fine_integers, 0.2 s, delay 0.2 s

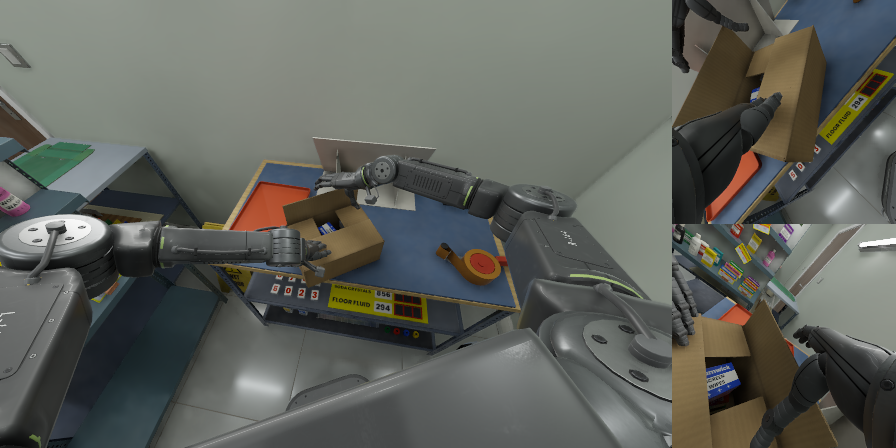R 605 -161 1054, 15 19 -97, 60 76 24, 81, tips 12 -31 88, 17 110 90, 4 111 91, -11 111 88, -26 105 71. L 430 -36 986, -16 12 -98, -79 58 20, 25, tips 46 -87 62, 22 -120 81, 2 -129 85, -15 -122 82, -34 -104 71. Base. Head -16 51. Camera 125 -22 1562, 60 -17 -78, -28 -96 0
60470,-16060,105436,9960,28762,3484,8060,1238,-3116,8834,1727,10978,9012,358,11073,9066,-1061,11094,8753,-2561,10459,7059,43031,-3621,98599,13686,-27169,-2695,2490,4644,-8723,6224,2218,-12003,8122,181,-12943,8495,-1479,-12171,8184,-3361,-10358,7121,0,0,0,-2805,8978

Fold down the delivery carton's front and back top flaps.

57793,-16546,102270,10900,28598,2745,8060,1243,-3111,8837,1729,10974,9017,362,11074,9061,-1064,11095,8749,-2580,10501,7010,43170,-3490,98439,13707,-27081,-2820,2465,4644,-8720,6227,2236,-11996,8115,111,-12841,8598,-1471,-12175,8178,-3332,-10266,7155,13,0,-1,-2781,8987
